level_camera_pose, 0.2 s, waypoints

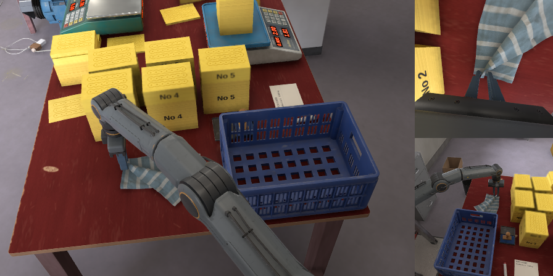R -322 1055 864, -5 100 6, 12 7 -99, 21. Camera 1082, -4 74 67, 100 5 0
R419764466495600506512507401021

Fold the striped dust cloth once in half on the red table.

R420762466495600506512506401024
